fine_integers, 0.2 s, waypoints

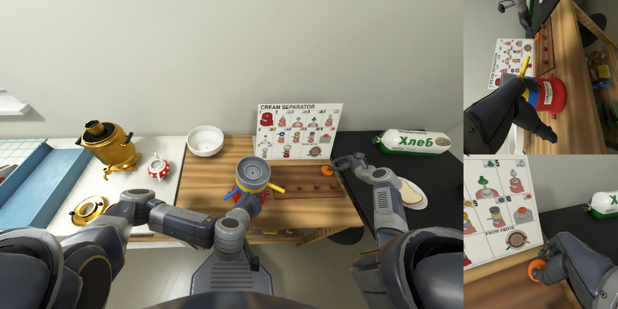R 537 -504 70, 36 45 -82, 78 -62 0, 17, tips 15 24 124, 15 69 125, 6 43 74, -10 40 66, -21 39 60. L 303 -44 135, 38 26 -89, -55 83 0, 96, tips 15 12 123, 24 -106 124, 5 -107 125, -10 -40 67, -22 -39 59. Base. Head 0 52. Camera 108 -2 712, 61 0 -79, 0 -100 0
53749,-50434,7022,-24958,-11987,-7846,1681,1530,2437,12424,1532,6889,12538,622,4347,7434,-965,4020,6634,-2128,3900,5959,30270,-4406,13508,-7768,25683,1918,9600,1509,1231,12298,2399,-10574,12404,514,-10699,12491,-1029,-4027,6676,-2159,-3894,5948,0,0,0,-9,9085

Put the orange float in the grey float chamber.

53714,-50484,5208,-24954,-11988,-7847,1598,1543,2434,12425,1505,6916,12523,616,4344,7386,-966,4029,6594,-2098,3926,5936,28763,37,18026,-7899,26588,1652,9600,1512,1243,12301,2412,-10611,12408,614,-10699,12491,-1033,-4032,6649,-2135,-3895,5948,-21,-58,-3,18,9085
